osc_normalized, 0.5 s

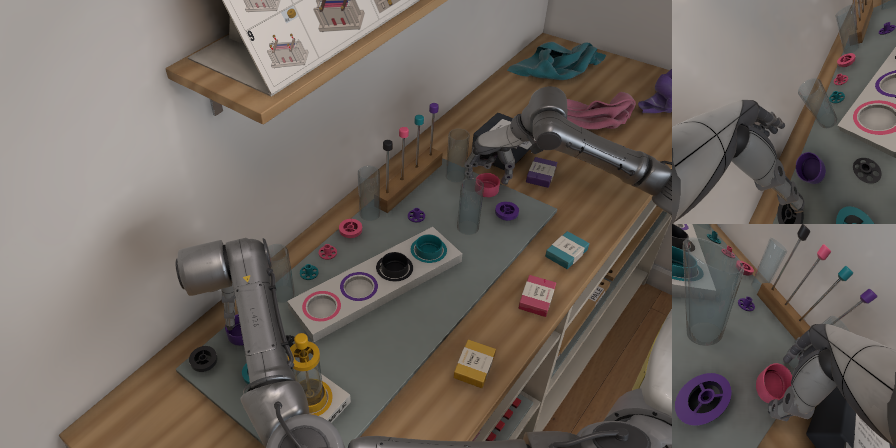R 640 -422 53, 0 0 -100, 94 35 0, 43, tips 12 10 134, 16 92 136, 7 47 80, -11 43 71. L 804 255 134, 0 0 -100, -77 64 -1, 104, tips 9 10 133, 25 -112 135, 7 -113 135, -11 -113 131. Base. Camera 92 701 1084, 50 -52 -69, -76 -64 -6

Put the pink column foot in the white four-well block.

[0.001, -0.004, -0.060, 0.000, 0.000, 0.000, 0.35, 0.005, 0.021, 0.000, 0.001, -0.048, -0.003, 0.000, 0.000, 0.000, 0.000, 0.000, 0.000, 0.000, 0.000, 0.000, 0.000, 0.000, 0.000, -1.00, 0.000, 0.000, 0.000, 0.000, 0.000, 0.000, 0.000, 0.000, 0.000, 0.000, 0.000, 0.000, 0.000, 0.000, 0.000]
